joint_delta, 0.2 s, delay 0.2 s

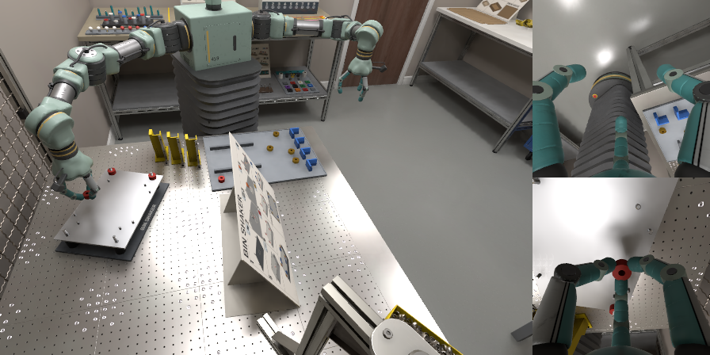R joints 100 61 -112 41 -107 102 -86, 496 -646 113, 1 1 -100, -84 -55 -1, 18, tips 0 -16 146, 15 9 146, -15 9 146. L joints 88 63 -74 93 -138 131 -31, 486 424 179, 0 1 -100, 97 -23 0, 94, tips 0 55 146, 47 -27 147, -47 -27 147. Torso joints 322. Base. Camera 1252 -560 767, -59 43 -69, 54 84 6

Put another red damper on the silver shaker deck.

R500497499498500501501485t500511495i485491491m515491491 L498499499494500498497499i501500500m500500499 B470392612
